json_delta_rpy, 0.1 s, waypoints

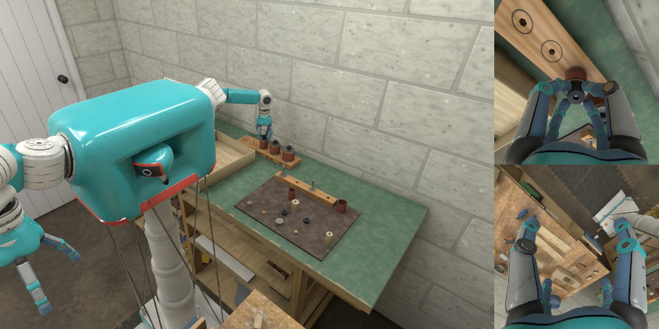R 298 -379 454, 1 -9 -100, 2 100 -9, 126, tips 0 -73 123, 72 0 123, 0 72 123, -72 0 123. L -92 740 103, 1 0 -100, -4 100 0, 29, tips 0 20 123, 19 0 123, 0 -23 124, -24 0 124. Base. Camera 775 -360 901, -55 61 -58, 75 66 -1

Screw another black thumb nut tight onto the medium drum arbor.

{"right": {"position": {"x": -0.1, "y": -0.1, "z": -0.1}, "rotation": {"roll": 0.4, "pitch": 0.3, "yaw": 0.1}}, "left": {"position": {"x": -0.1, "y": -0.4, "z": 0.2}, "rotation": {"roll": 0.0, "pitch": 0.0, "yaw": 11.6}, "grip": 0.25, "thumb": {"thumb_x": 0.0, "thumb_y": 2.2, "thumb_z": 0.0}, "index": {"index_x": 3.2, "index_y": 0.0, "index_z": 0.0}, "middle": {"middle_x": 0.0, "middle_y": 0.1, "middle_z": -1.0}, "ring": {"ring_x": 1.0, "ring_y": 0.0, "ring_z": -1.0}}, "base": {"forward": 0.9, "left": 0.0, "turn_left": 0.0}}
